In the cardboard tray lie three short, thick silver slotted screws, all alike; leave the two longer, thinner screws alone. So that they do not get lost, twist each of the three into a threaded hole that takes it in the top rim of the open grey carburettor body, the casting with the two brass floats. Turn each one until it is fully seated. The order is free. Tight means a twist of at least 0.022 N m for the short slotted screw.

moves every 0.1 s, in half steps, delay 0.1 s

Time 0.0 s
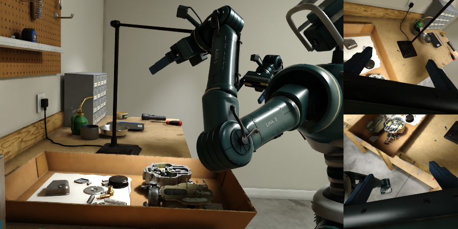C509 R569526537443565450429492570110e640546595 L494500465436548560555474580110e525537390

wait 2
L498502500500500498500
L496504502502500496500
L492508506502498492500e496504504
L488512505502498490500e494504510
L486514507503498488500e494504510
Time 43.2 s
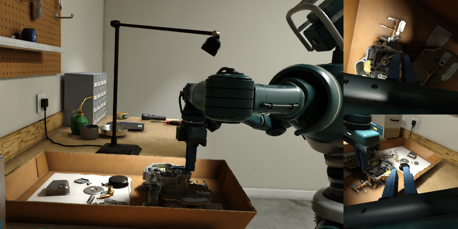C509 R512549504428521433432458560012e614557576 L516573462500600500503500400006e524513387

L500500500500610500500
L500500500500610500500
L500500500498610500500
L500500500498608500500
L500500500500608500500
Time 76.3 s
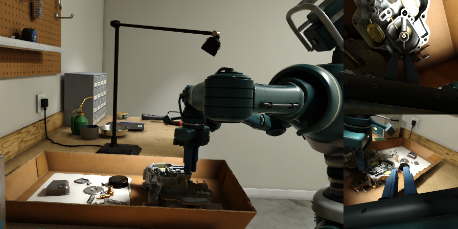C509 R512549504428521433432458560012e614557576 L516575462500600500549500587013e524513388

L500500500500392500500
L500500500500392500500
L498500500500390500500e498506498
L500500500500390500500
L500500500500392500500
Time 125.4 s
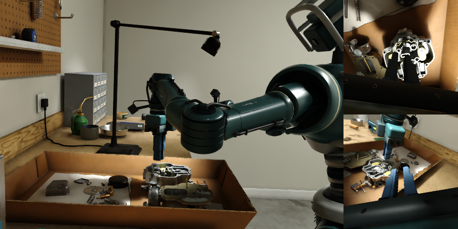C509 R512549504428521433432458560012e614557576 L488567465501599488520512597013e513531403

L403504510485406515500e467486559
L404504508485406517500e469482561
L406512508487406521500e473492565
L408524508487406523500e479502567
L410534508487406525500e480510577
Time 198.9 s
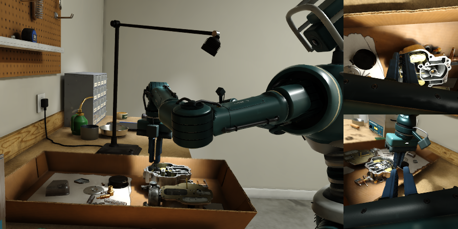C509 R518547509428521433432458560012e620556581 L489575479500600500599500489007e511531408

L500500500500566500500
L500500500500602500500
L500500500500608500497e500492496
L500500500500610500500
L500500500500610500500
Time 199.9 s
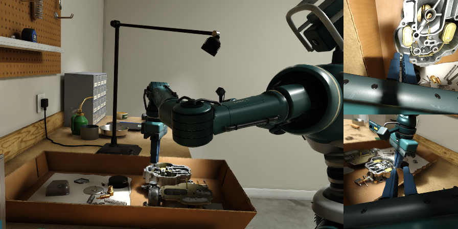C509 R518547509428521433432458560012e620556581 L489575480500600500459500409006e511530408

L500502500500608500500
L500502500500610500500e500494498
L500502500498610500500
L500502500498608500500
L500500500500608500500
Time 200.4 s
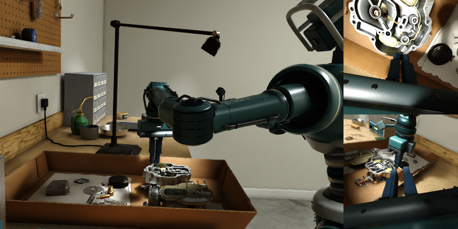C509 R518547509428521433432457560012e620556581 L489575480500600500401500490006e510529408

L500500500500608500500
L500502500500610500500
L500502500500610500500
L500502500500610500500
L500502500498608500500e498492500
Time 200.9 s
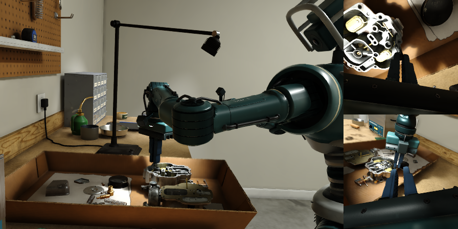C509 R518547509428521433432458560012e620556581 L489575480500600500441500581006e511529408

L500502500498608500500
L500502500500608500500
L500502500500610498500
L500502500500610500500
L500502500500608500500
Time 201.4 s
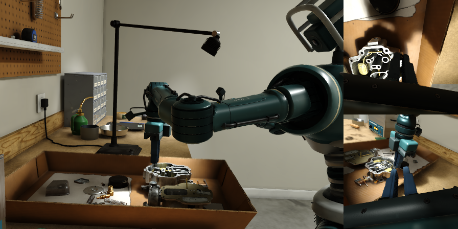C509 R518547509428521433432458560012e620556581 L489575479500600500540500592006e510528408

L500502500500610500500
L500502500500602498500
L500502500500562498500
L500502500500522500500
hold
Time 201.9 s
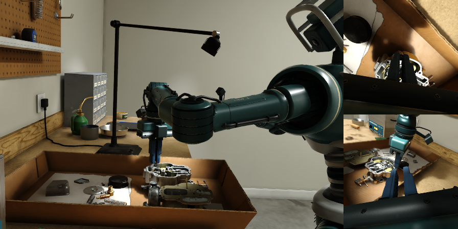C509 R518547509428521433432457560012e620556581 L489575479500600500590500545006e510528408

hold
L500500500500452500506
L500500500500406500500
L500500500500392500500e500498500
L500500500500392500500
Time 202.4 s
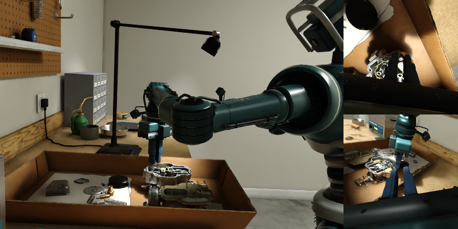C509 R518547509428521433432457560012e620556581 L489575479500600500553500585012e510528408

L500500500500390502500
L500500500500390502500
L500500500502392500500
L500500500502392500500
L500500500500390500500e498496504
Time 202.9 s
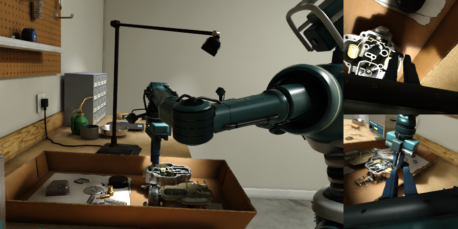C509 R518547509428521433432458560012e620556581 L489575479500600500453500588012e511529408

L500500502500390500500
L498498500500392500500
L500500500500392500500
L500500500500392500500
L500500500500390500500
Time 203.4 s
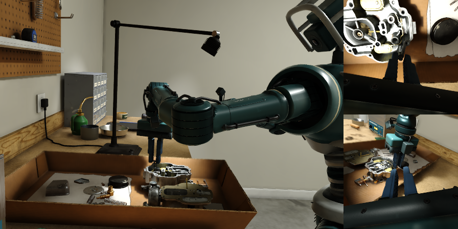C509 R518547509428521433432458560012e620556581 L489575479500600500400500505012e510529408

L500500500500390500500
L500500500500392500500
L500500500500392500500e500496498
L500500500500390500500
L500500500500390502500
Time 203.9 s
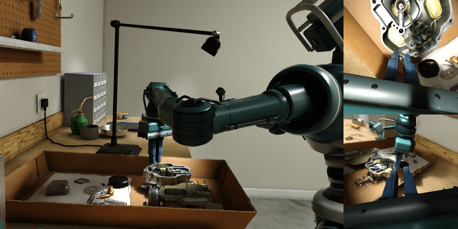C509 R518547509428521433432457560012e620556581 L489575479500600500446500416012e510529408

L500502500500390500500
L500500500500392500500
L500500500500392500500
L500500500500392502500
L500500500500390502500e500496498
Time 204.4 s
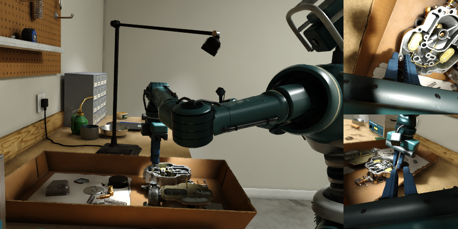C509 R518547509428521433432458560012e620556581 L489575479500600500545500411012e511531408

L500500500502390500500
L500500500502390500497
L500500500500392500497
L500500502500408500497
L500500500500484500500
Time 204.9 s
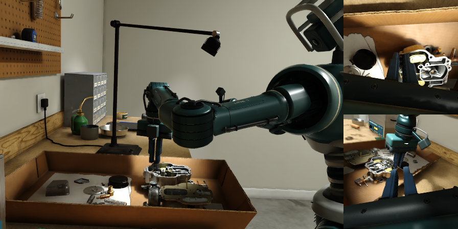C509 R518547509428521433432458560012e620556581 L489575479500600500599500489007e511531408

L500500500500566500500
L500500500500602500500
L500500500500608500500
L500500500500608500500
L500500500498610498500e498492500
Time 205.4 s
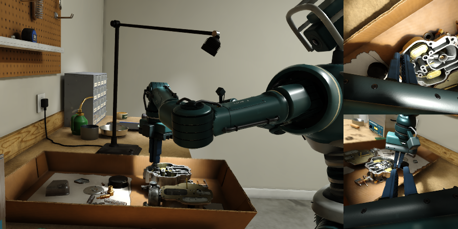C509 R518547509428521433432458560012e620556581 L489575479500600500558501418007e511531408

L500500500498610498500
L500500500500608500500
L500500500500608500500
L500500500500608500500
L500500500500610500500
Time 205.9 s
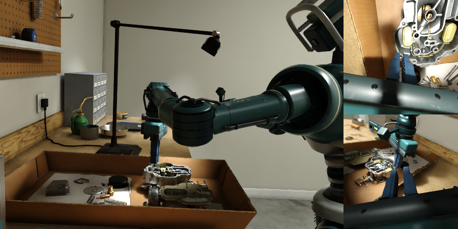C509 R518547509428521433432458560012e620556581 L489575480500600500459500409007e510529408

L500500500500610500500
L500502500498610500500
L500502500498608500500
L500500500500608500500
L500500500500608500500e500490496
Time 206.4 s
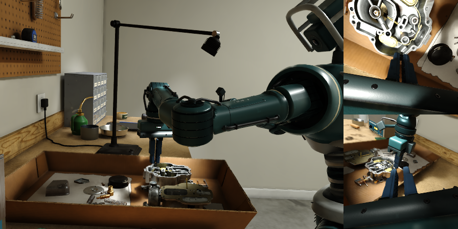C509 R518547509428521433432457560012e620556581 L489575480500600500401500489007e511530408

L500500500498610500500
L500500500498610500500
L500500500500608500500
L500500500500608500500
L500502500500610500500
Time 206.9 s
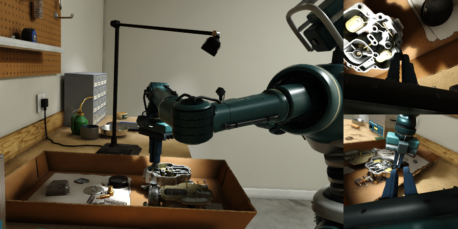C509 R518547509428521433432458560012e620556581 L489575480500600500441500581007e510528408

L500502500500608500500
L500502500500608500500
L500502500498610500500
L500502500498610500500
L500502500500608498500
